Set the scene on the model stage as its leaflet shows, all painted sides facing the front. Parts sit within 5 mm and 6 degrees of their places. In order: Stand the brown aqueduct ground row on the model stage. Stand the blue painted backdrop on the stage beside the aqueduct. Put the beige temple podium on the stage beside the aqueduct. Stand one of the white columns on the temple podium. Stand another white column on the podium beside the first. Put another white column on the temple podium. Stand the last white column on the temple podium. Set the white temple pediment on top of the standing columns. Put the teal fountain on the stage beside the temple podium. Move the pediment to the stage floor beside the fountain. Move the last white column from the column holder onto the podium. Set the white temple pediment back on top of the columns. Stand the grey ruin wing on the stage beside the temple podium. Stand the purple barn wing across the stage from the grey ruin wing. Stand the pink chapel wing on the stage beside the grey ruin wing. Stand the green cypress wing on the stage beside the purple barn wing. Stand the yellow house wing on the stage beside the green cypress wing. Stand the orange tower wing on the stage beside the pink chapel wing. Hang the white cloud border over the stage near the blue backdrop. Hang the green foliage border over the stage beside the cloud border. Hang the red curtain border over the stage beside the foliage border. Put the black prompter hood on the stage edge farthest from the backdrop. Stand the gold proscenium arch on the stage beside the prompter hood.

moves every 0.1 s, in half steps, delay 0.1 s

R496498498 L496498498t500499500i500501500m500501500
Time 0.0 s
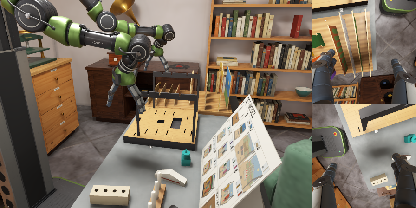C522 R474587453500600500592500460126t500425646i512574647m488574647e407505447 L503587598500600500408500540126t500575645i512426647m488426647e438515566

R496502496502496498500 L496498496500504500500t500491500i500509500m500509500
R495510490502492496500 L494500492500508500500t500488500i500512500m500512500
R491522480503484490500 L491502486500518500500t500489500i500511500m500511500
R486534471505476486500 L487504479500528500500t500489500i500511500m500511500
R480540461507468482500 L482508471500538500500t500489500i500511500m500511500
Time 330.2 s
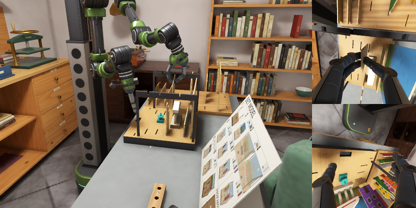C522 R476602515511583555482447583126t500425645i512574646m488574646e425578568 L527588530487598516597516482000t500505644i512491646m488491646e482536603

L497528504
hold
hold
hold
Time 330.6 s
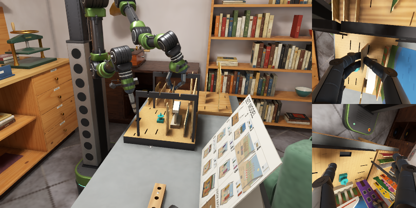C522 R475602515511583555482447583126t500425645i512574646m488574646e425578568 L527593530487598516597516482000t500505644i512491646m488491646e481537603

L500498502
L502498500
L504498501
L504500501
L502504502
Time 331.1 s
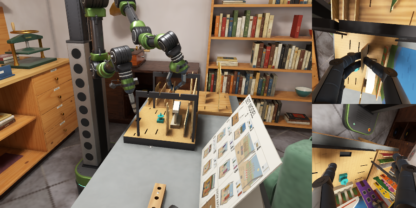C522 R475602515511583555482447583126t500425645i512574646m488574646e425578568 L528593530487598516597516482000t500505644i512491646m488491646e482536603

L500506502
hold
L498502502
L497502504
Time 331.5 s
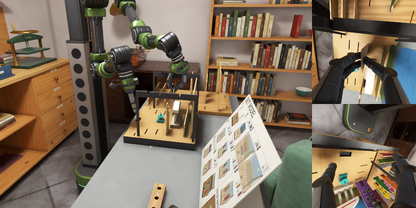C522 R476602515511583555482447583126t500425645i512574646m488574646e425578568 L528594529487598516597516482000t500505644i512491646m488491646e482536602

L497502504
L497502504
L498502502
L498504502
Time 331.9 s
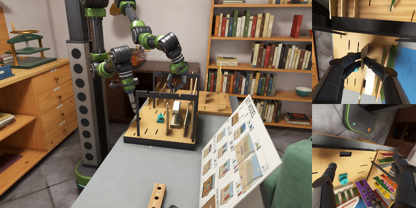C522 R476602515511583555482447583126t500425645i512574646m488574646e425578568 L528595529487598516597516482000t500505644i512491646m488491646e482536602

L498506502
L499508504
L499510504
L497512506498500500500
